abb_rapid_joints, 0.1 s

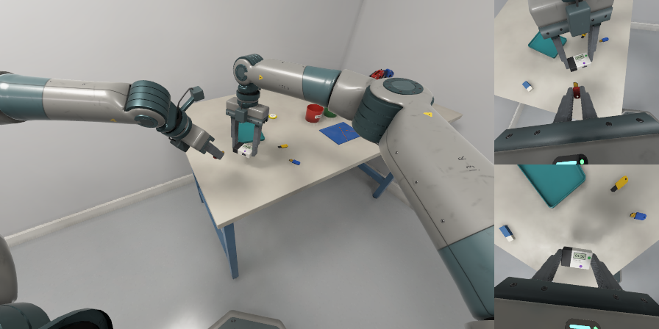R joints 95 -2 -92 63 -79 89 -94, 652 110 887, -9 5 -100, -36 -93 -1, 70. L joints 106 56 -103 133 -109 62 -127, 564 184 930, 46 -29 -84, -53 -85 0, 17. Torso joints 596. Camera 137 16 1324, 70 12 -70, 16 -99 0
T_ROB_R: MoveAbsJ [94.8,-1.6,-92.5,63.1,-79.1,89.4,-94.2], vmax, fine, tool0;
T_ROB_R: g_MoveTo 69.5;
T_ROB_L: MoveAbsJ [106.0,55.6,-102.6,133.4,-109.0,62.0,-127.3], vmax, fine, tool0;
T_ROB_L: g_MoveTo 16.9;
Set_torso [595.9];

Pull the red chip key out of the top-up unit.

T_ROB_R: MoveAbsJ [92.8,2.4,-94.3,67.3,-82.5,87.6,-103.5], vmax, fine, tool0;
T_ROB_R: g_MoveTo 59.5;
T_ROB_L: MoveAbsJ [106.0,55.7,-102.6,133.5,-109.0,62.0,-127.4], vmax, fine, tool0;
T_ROB_L: g_MoveTo 0.1;
